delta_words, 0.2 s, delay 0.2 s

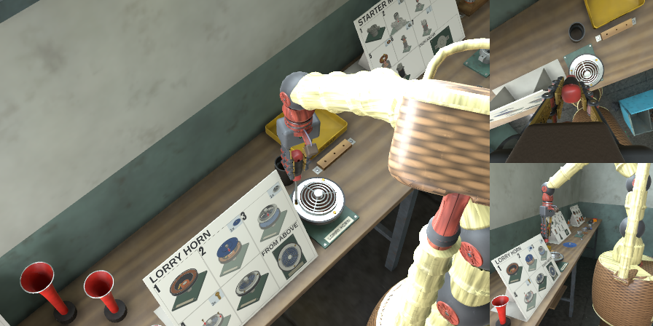R 38 1297 900, -2 100 -1, 93 2 36, 30. Base. Camera 1552, -6 82 58, 100 7 0

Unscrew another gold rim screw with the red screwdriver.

R right 1 down 5 close 30 B500500500
